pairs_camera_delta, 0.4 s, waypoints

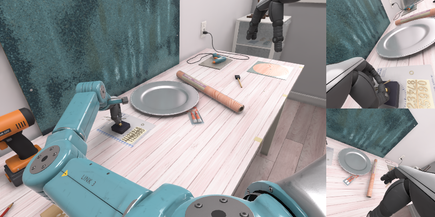R 260 -176 534, 3 84 54, -19 -53 83, 96, tips 15 -12 123, 21 106 124, 4 106 125. L -166 46 795, 20 79 58, 12 57 -81, 0, tips 19 -37 104, 19 -54 105, 6 -44 70. Camera 1254, -3 -84 -54

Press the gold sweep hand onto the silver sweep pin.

R: position x=-1 y=+0 z=+2 rotation rx=-0.1 ry=+0.1 rz=-0.1 | L: position x=-1 y=+0 z=-1 rotation rx=-1.3 ry=-0.1 rz=+0.2 thumb thumb_x=-1 thumb_y=-3 thumb_z=+1 index index_x=+0 index_y=+4 index_z=+0 middle middle_x=+0 middle_y=+0 middle_z=-1
